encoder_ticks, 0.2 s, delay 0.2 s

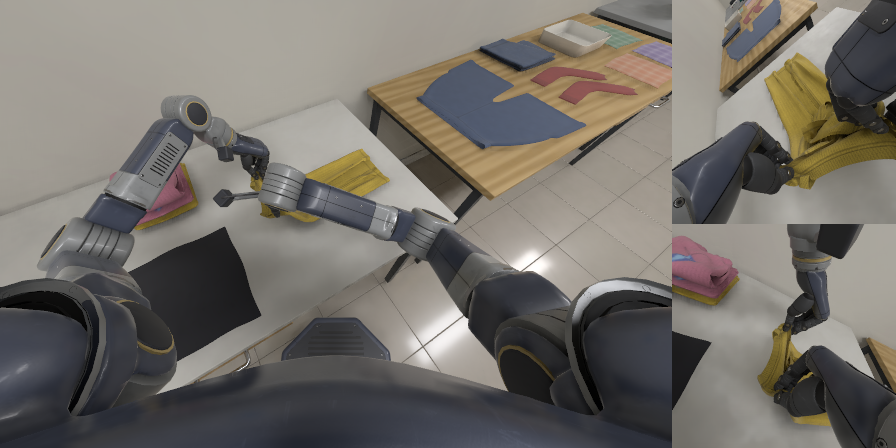R joints -10 52 -62 89 20 -89 64, 430 161 911, -7 12 -99, 96 27 -3, 0, tips 14 38 125, 21 51 126, 5 54 125, -13 47 121, -27 49 109. L joints 47 65 -69 76 75 -78 -33, 555 228 910, -8 13 -99, -58 80 15, 0, tips 15 -39 124, 22 -51 126, 2 -48 124, -12 -47 122, -27 -49 109. Torso joints 569. Base. Head 0 60. Camera 100 2 1413, 50 0 -87, 0 -100 0
1930,2643,1340,3062,2273,1038,2771,0,14,38,125,21,51,126,5,54,125,-13,47,121,-27,49,109,2585,2793,1264,2917,2903,1158,1669,0,15,-39,124,22,-51,126,2,-48,124,-12,-47,122,-27,-49,109,569,0,0,2048,2047,2731

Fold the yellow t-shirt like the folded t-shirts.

2003,2646,1389,3111,2336,1027,2713,0,19,76,105,19,29,115,5,44,120,-13,47,121,-27,49,109,2487,2869,1268,2864,2908,1122,1734,0,20,-74,106,18,-30,115,5,-39,119,-12,-48,122,-27,-49,109,570,0,0,2048,2048,2730
